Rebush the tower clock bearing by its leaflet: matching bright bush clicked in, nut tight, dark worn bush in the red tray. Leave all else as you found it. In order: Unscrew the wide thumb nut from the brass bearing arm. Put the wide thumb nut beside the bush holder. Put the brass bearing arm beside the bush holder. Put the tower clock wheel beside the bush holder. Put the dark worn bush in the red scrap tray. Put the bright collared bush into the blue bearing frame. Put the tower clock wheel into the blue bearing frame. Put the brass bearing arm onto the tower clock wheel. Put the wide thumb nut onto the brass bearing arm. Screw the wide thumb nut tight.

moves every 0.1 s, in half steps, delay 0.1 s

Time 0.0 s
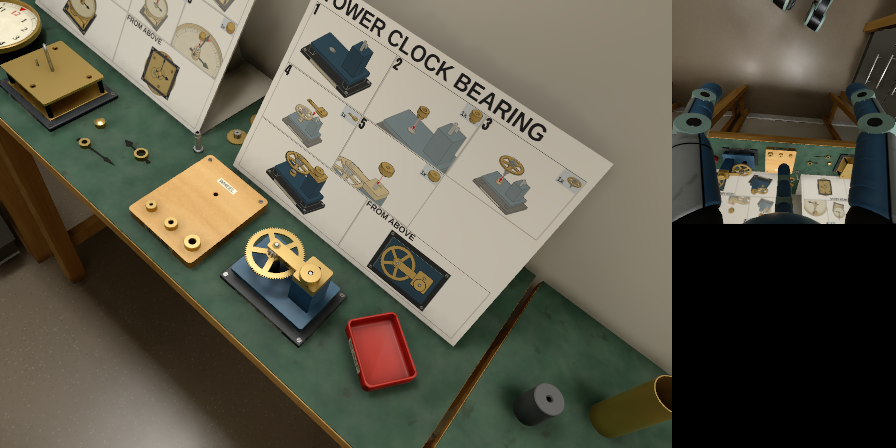C554 R432596285500600500457500590142t500418647i571541647m429541647e362522235

hold
B504500500
B514500500
B527499500
B540499500
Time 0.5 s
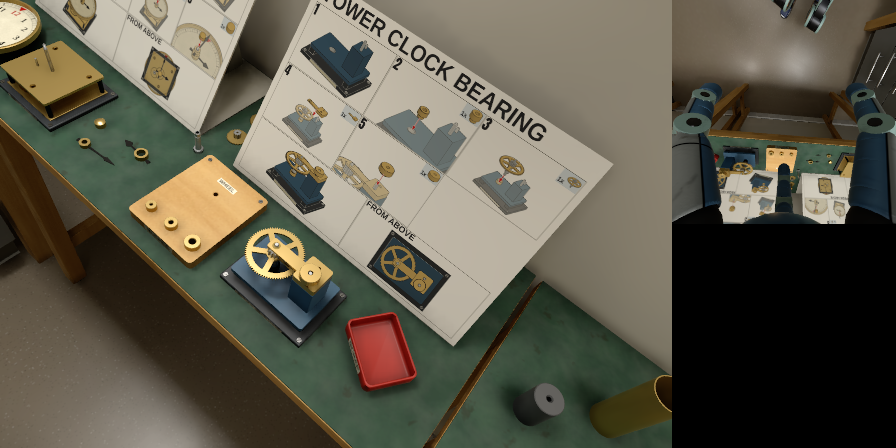C554 R435596287501600500457500590142t500418647i571541647m429541647e364522236

B550499500
B558499499
B562499499
B561499500
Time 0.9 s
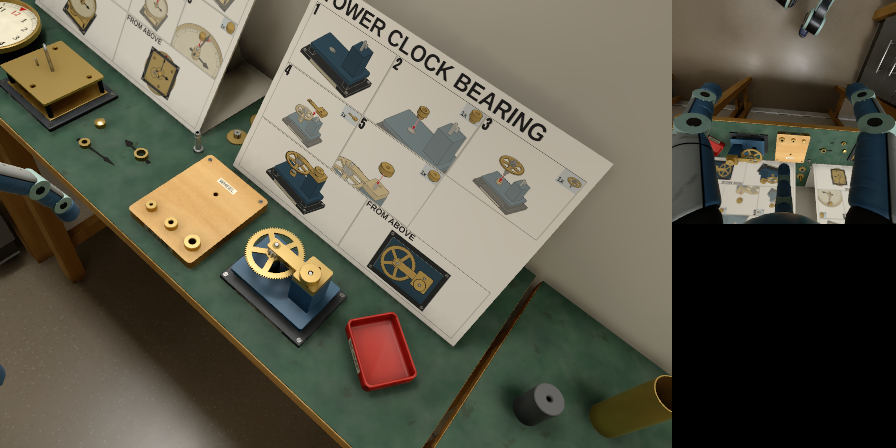C554 R456596296500600500457500590142t500418647i571541647m429541647e383522245

B559499500
B554499500
B546499499
B535499499
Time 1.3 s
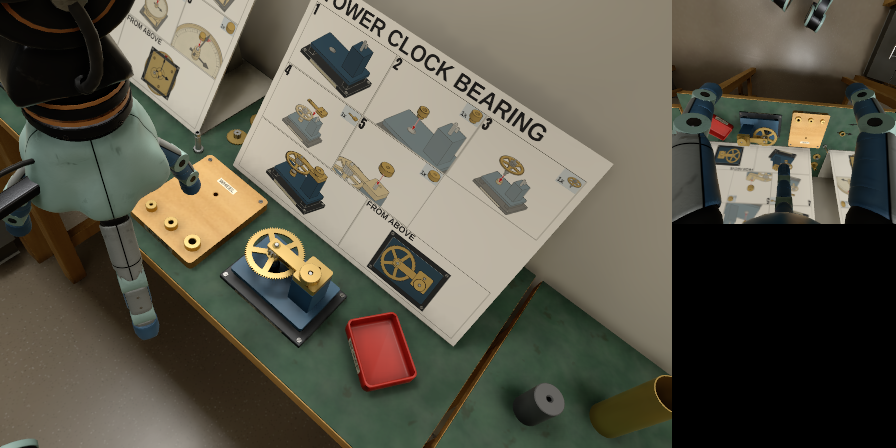C554 R479597307500600500457500590142t500418647i571541647m429541647e406522255

B522500500
hold
hold
hold
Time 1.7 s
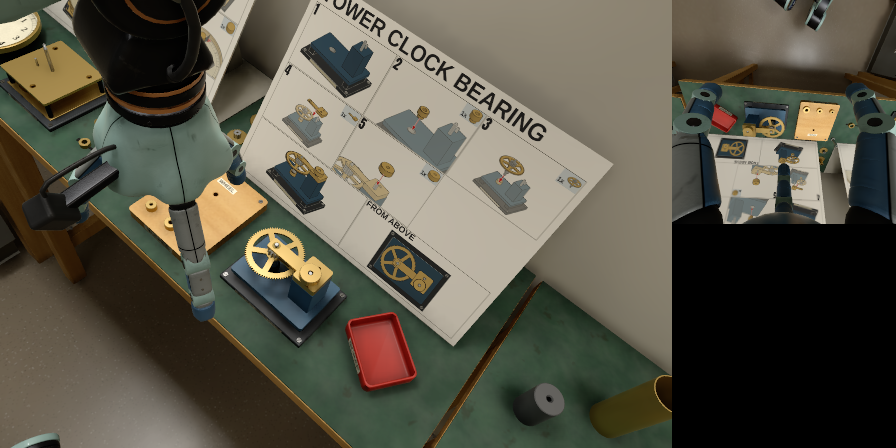C554 R487597311500600500457500590142t500418647i571541647m429541647e416522260

hold
hold
hold
hold
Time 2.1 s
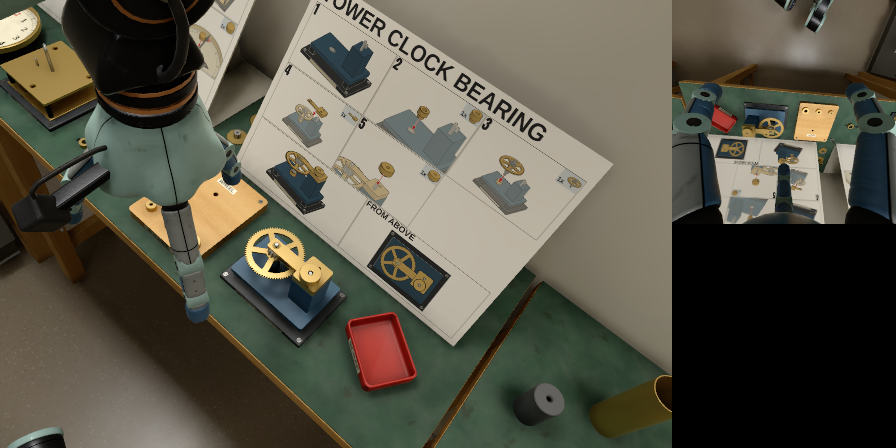C554 R486596310500600500457500590142t500418647i571541647m429541647e415522260

hold
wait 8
R502502501500510500500t500505500i495497500m505497500
R506504502500524500500t500512500i490494500m510494500
R514508504500544500500t500511500i490494500m510494500
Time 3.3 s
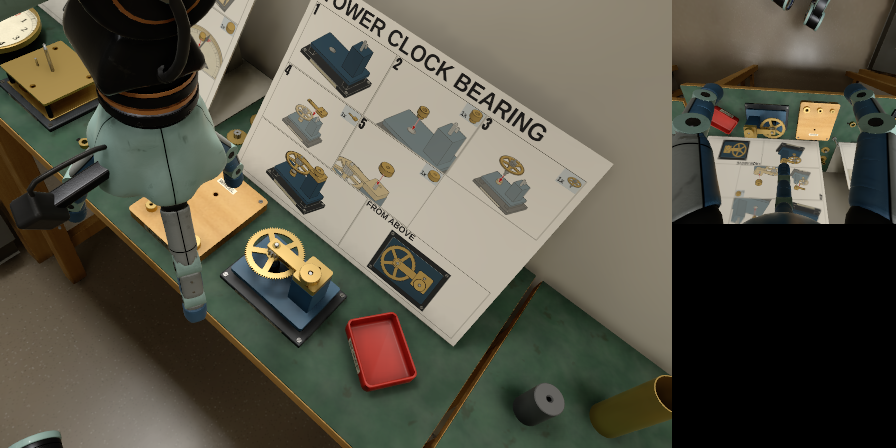C554 R486597310500600500462500592140t500421647i568539647m432539647e416522260

R519512505500562500500t500509499i491495499m509495499
R523514506500580500500t500506500i491495500m509495500
R525516507500590500500t500505500i490495500m510495500
R527520507500592500500t500506500i490494500m510494500
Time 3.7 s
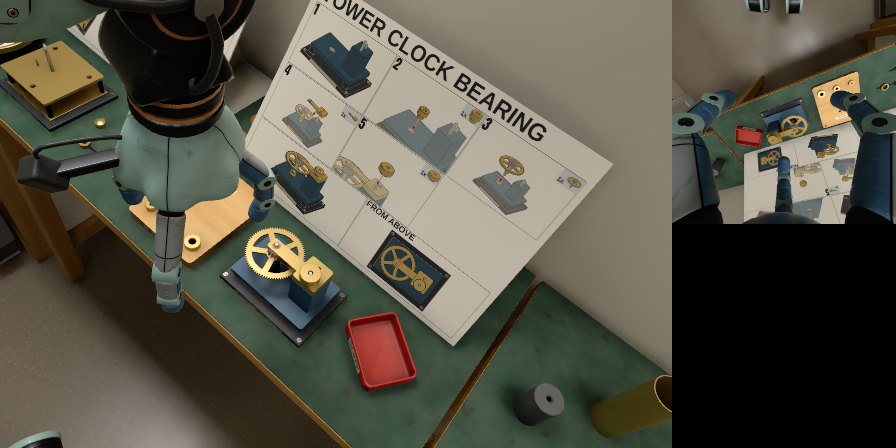C554 R491599311500600500513500599113t500434647i555532647m445532647e419523262

R527520507500594500500t500507500i490494500m510494500
R527522507500594500500t500508500i490494500m510494500
R527524507500596500500t500508500i490494499m510494499
R527524507501596498500t500508500i490494495m510494495
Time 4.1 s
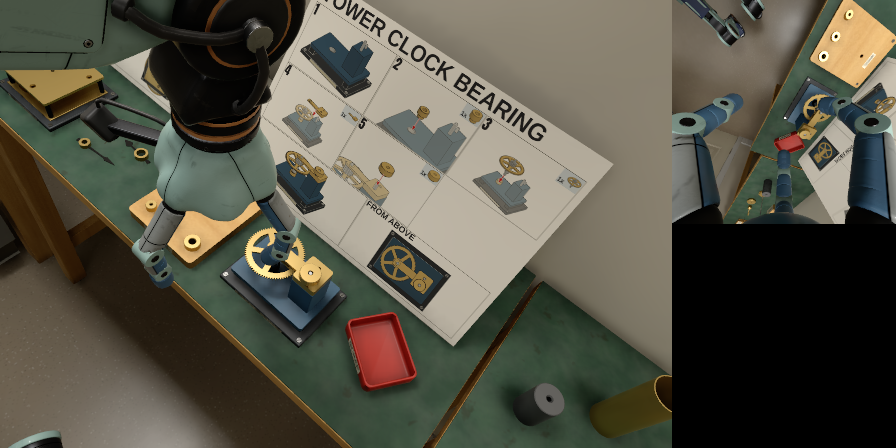C554 R496604313499600500574501567089t500442647i543525647m457525647e424525265

R527524507501596498500t500509500i490494491m510494491
R525526507500596500500t500509500i489494487m511494487
R527526507500594500500t500511495i490494490m510494490
R527524507501596498500t500512491i491495495m509495495
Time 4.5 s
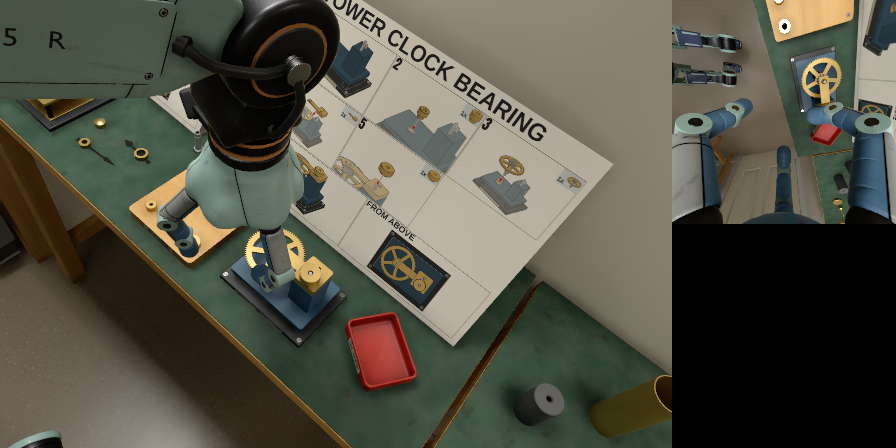C554 R502609315500600500600500501060t500453647i529517636m471517636e430528269

R525526507500594500500t500512489i497498499m503498499
R527526507500596500500t500513491i497498500m503498500
R527524507501594498500t500509494
R527524507501594498500t500507497
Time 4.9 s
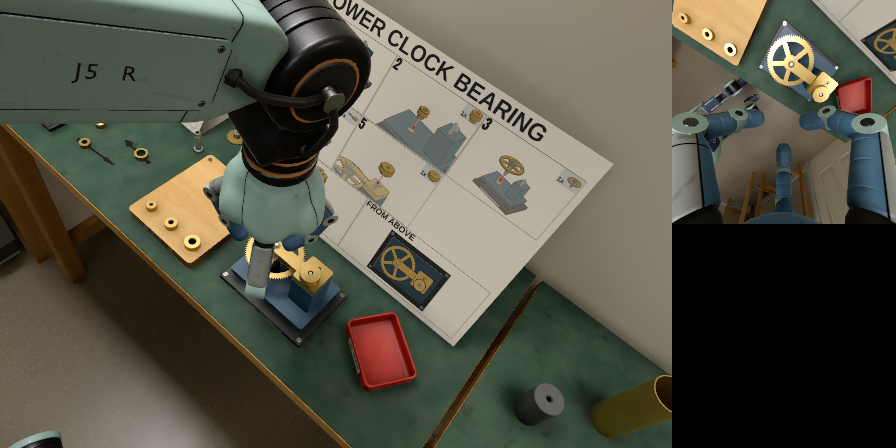C554 R508615316500600500576500435040t500470634i523513633m477513633e435532272

R527522507500594500500t500500501i491495495m509495495
R525522507500594500500t500494503i499500500m501500500
R527520507500594500500t500498500
R527518507500594500500t500503498
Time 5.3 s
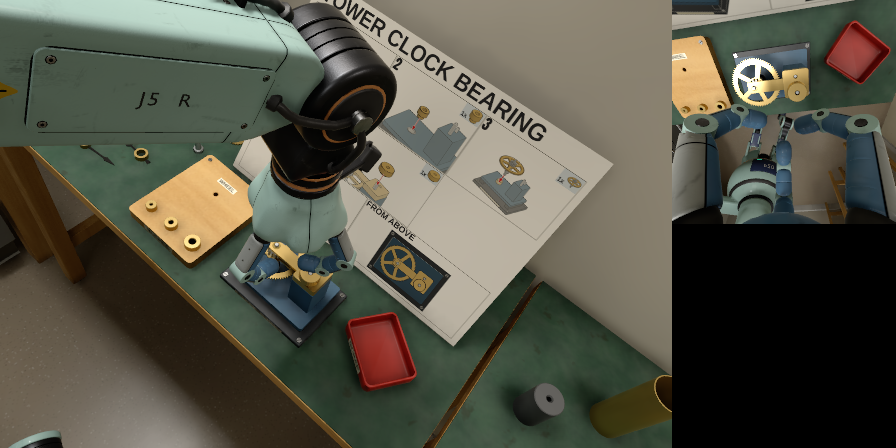C554 R514620318500600500514500401033t500470635i519511631m481511631e441536274

R525516507500594500500t500505498i502501501m498501501
R523512506501586498500
R519510505501572498500
R515506504500552500500
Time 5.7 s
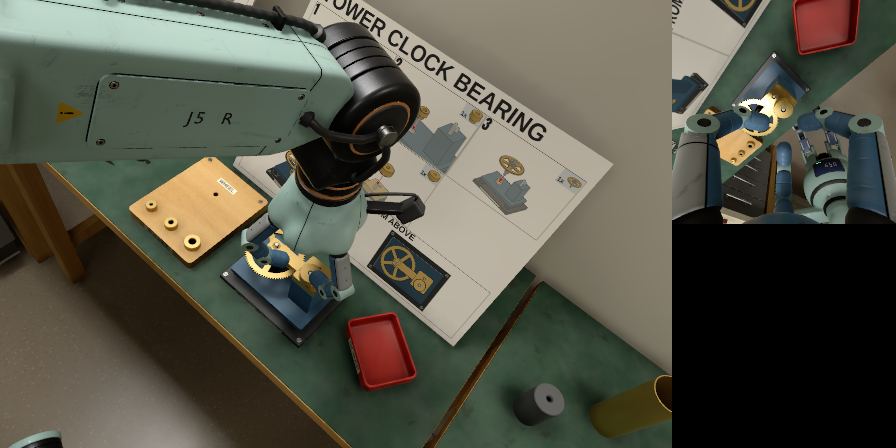C554 R519623319500600500449500414034t500474633i521512633m479512633e445540277

R510502503500532500500
hold
R500500500500504500500
hold
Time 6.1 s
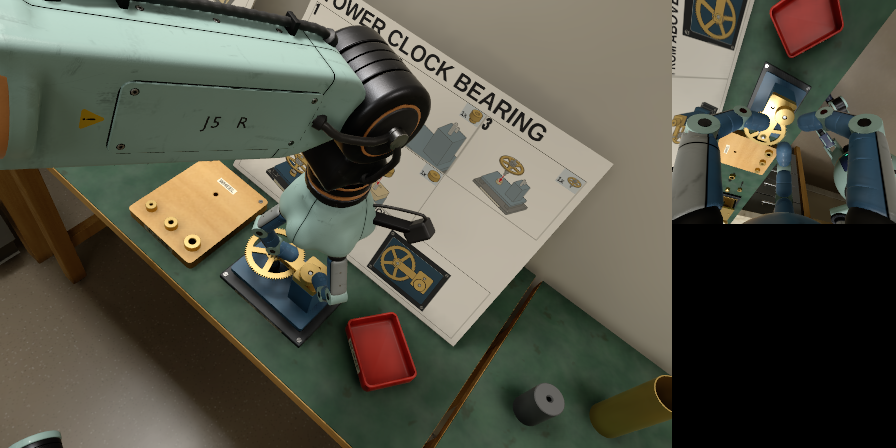C554 R521624320500600500433500426034t500474633i522512633m479512633e447541277

hold
hold
R501506498498510499500
R501514498498520499500
R501520498500514500500
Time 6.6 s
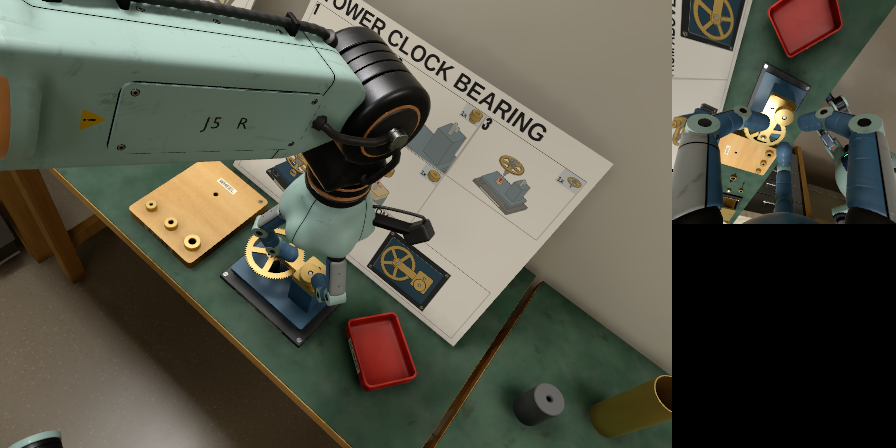C554 R521624319500600500430500428034t500474633i522512633m478512633e447541278

R501524498
R500526500
R500524500
R500516500
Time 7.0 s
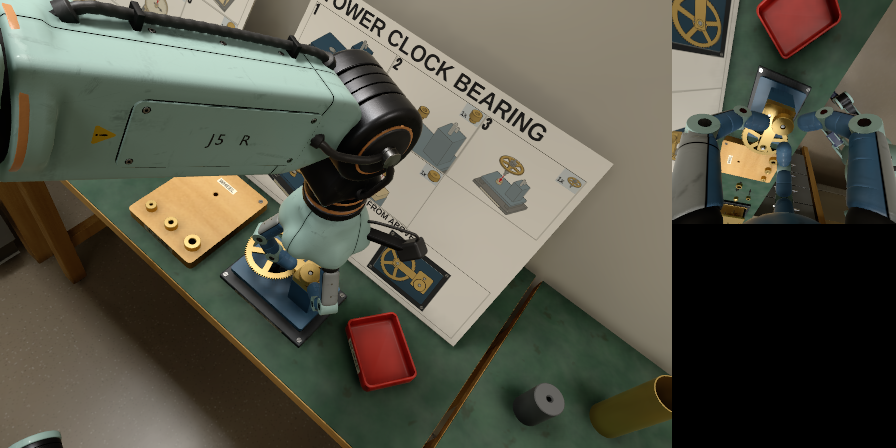C554 R521629319500600500426500433034t500474633i522512633m478512633e448542278

R502510501
hold
hold
hold
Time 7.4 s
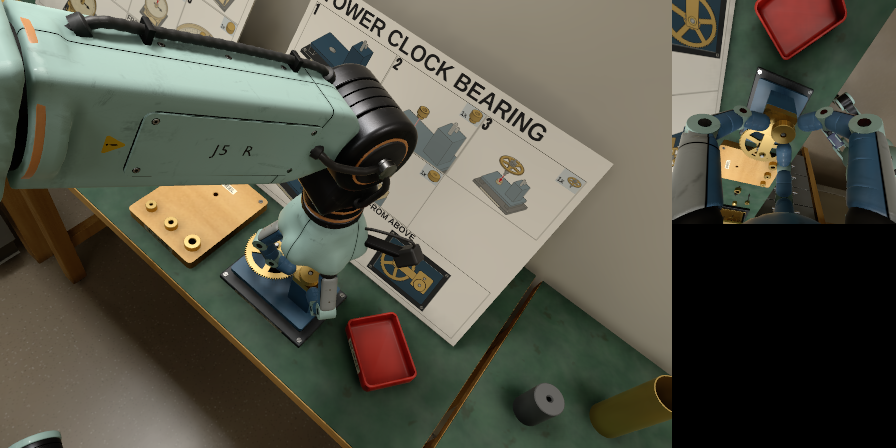C554 R521632319500600500426500433034t500474633i522512633m478512633e449543278

R500500500500498500500t500505500i495497500m505497500
R500500500500496500500
R500500500500494500500t500505500
R500500500500488500500t500504500i495497500m505497500
R500500500500468500500i495497500m505497500
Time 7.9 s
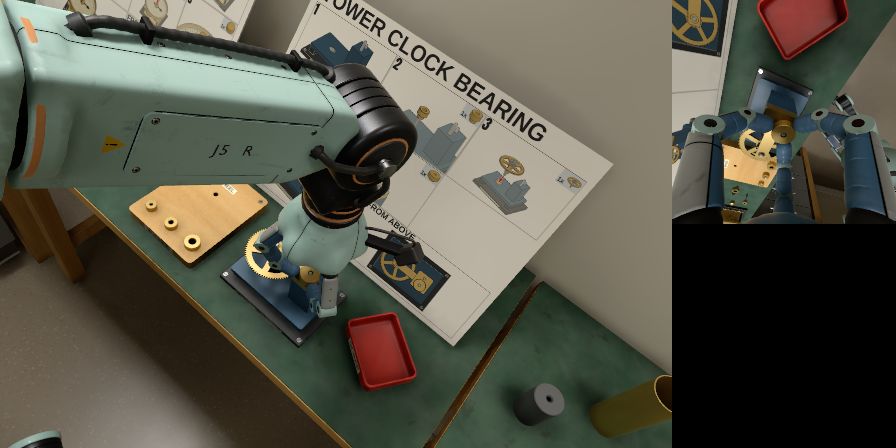C554 R521632319500600500428500431025t500479633i517510633m483510633e449543278

R500500500501442498500t500501498i496498497m504498497
R500500500501412498500t500506494i490493491m511494491
R500502500500394500500t500512491i483490485m517491485
R500500500500384500500t500513491i482489485m518490485
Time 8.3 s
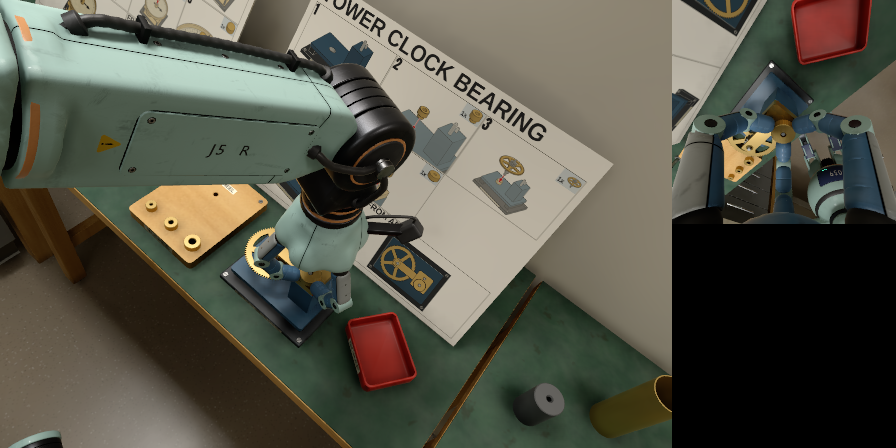C554 R521632319501600500462500407021t500480632i516509633m484509632e449543278

R500498500500384500500t500512493i483490487m517491487
R498496499500384500500
R498496499500384500500
R498498499500384500500
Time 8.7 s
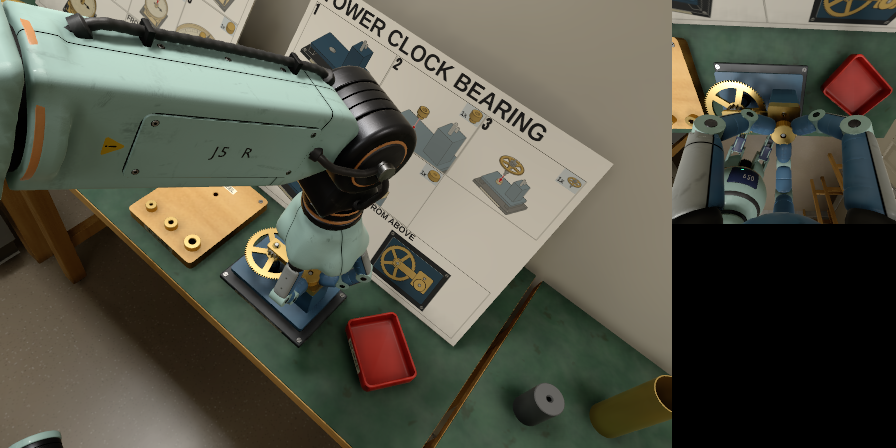C554 R522632319500600500547500412019t500481631i515509631m485508631e449543278

R498498499500384500500
R498496499500384500500
R498496499500384500500
R498498499500382500500
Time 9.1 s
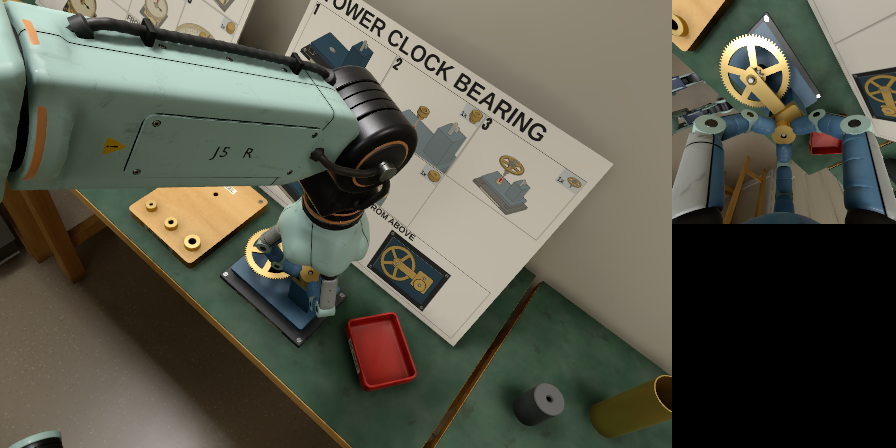C554 R522632319500600500598500480019t500482631i515509631m485509631e449543278

R496498499500384500500
R496498499501384498500
R499498498501382498500
R499496498498384499500
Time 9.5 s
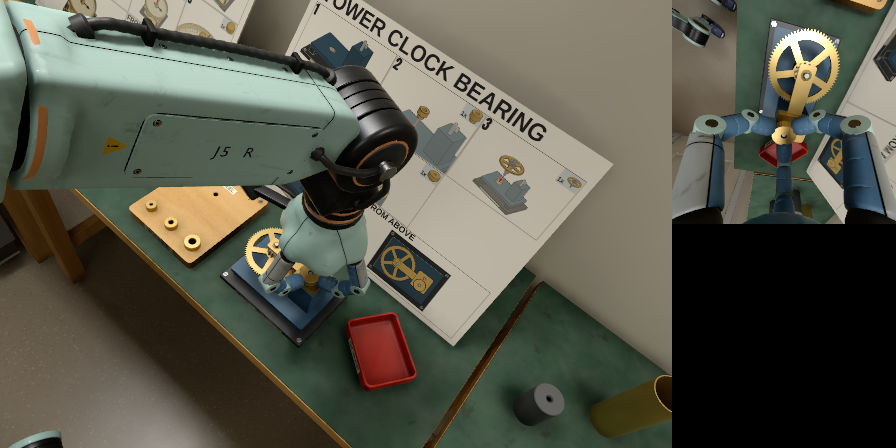C554 R522632319500600500577499563019t500482631i515509631m485509631e449543278

R497498497498384499500
R497498497500386500500
R499498498500384500500
R499498498500382500500
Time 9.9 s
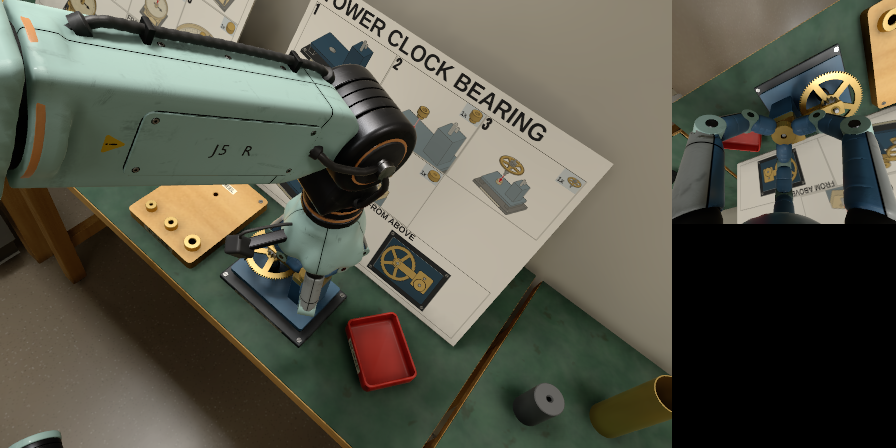C554 R522632320500600500501500600019t500482631i515509631m485509631e449543278

R499498496500384500500
R499498496500384500500
R499498496501384498500
R499498496501382498500
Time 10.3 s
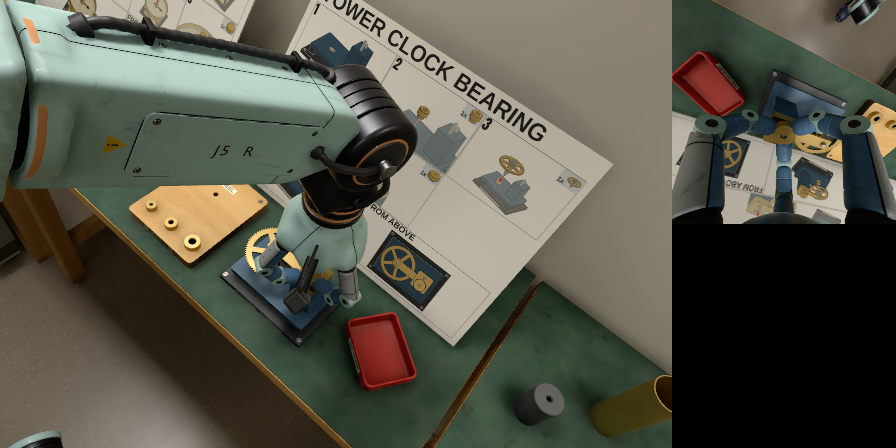C554 R521632319500600500424500565019t500482631i515509631m485509631e449543278

R499498496500386500500
R499498498500404500500
R501498498500426500500
R501498498500458500500
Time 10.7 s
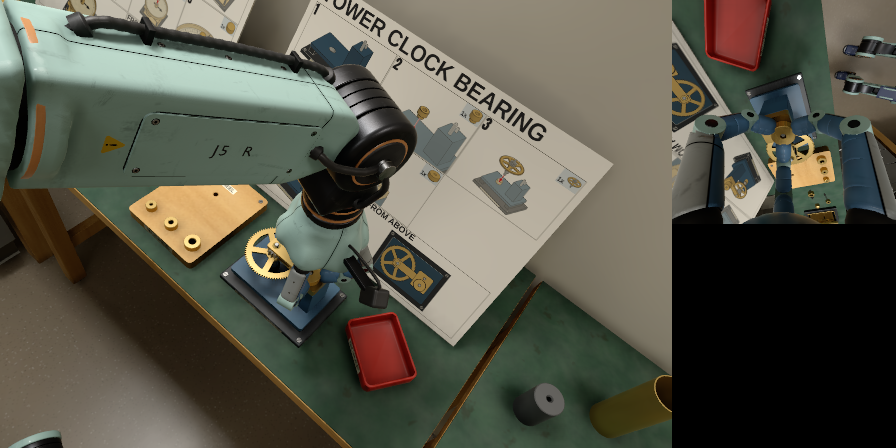C554 R521632319500600500401500488019t500482631i514509631m485508631e449543278

hold
hold
hold
R501498498501502498500t500506497i491494494m510495494
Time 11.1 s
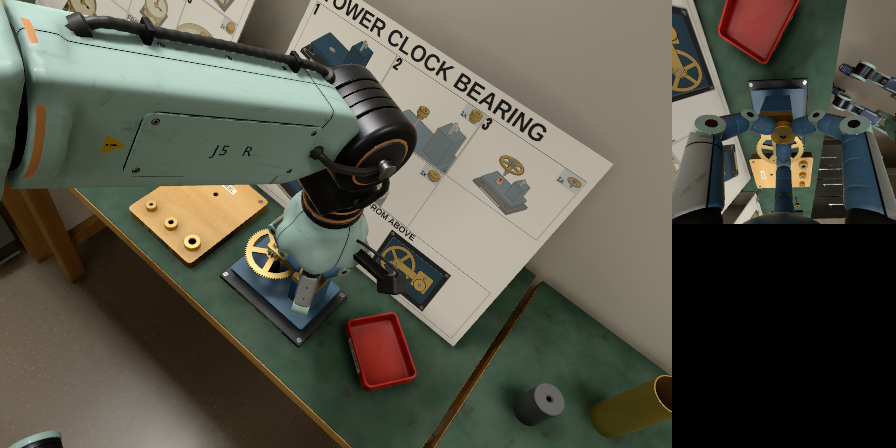C554 R521632319500600500405500470019t500482631i515509631m485508631e449543278

R501498498500510500500t500499500i499500500m501500500
R499498498500534500500t500498500i501501500m499501500
R501500498500560500500t500496500i503502500m497501500
R501500498500588500500t500497499
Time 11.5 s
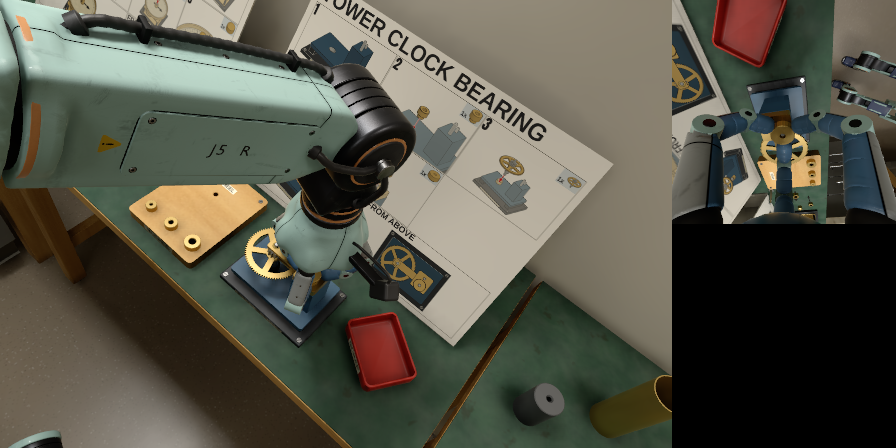C554 R521632319501600500401501487023t500479632i516509632m483510632e449543278

R500500500500610500500
R500500500500616500500t500501500m499500499
R500500500500616500500t500501500m500500499
R500500500500620500500
